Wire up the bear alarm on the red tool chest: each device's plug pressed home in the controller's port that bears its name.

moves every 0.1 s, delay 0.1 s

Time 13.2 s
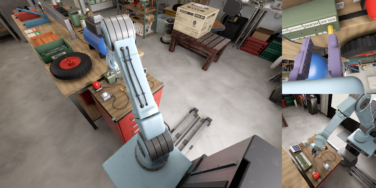C552 R448650418477595523424498435026e475544351

R522502486480500483500
R524504484477500480503e481517506
R526507483475500478500e490522516
R529509484474501476500e499527524
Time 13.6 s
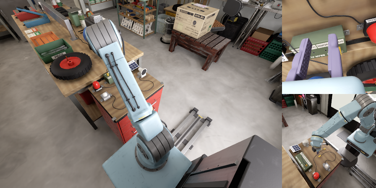C551 R458651411504599490423497436029e468550353

R531514484473501475500e498536529
R531520483472500475500
R528525483475500478500
R525529485480500482500
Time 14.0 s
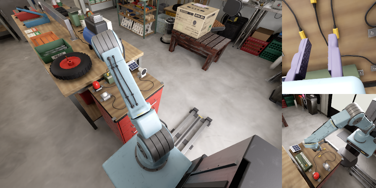C552 R471658404536581454422499438029e465566364

R520530488487500488500
R514527491494500495500
R509521494498500499500
R506516495
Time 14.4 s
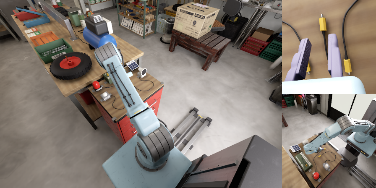C552 R477668400544571445422500438029e464577369

R503510497
R501504499
hold
hold
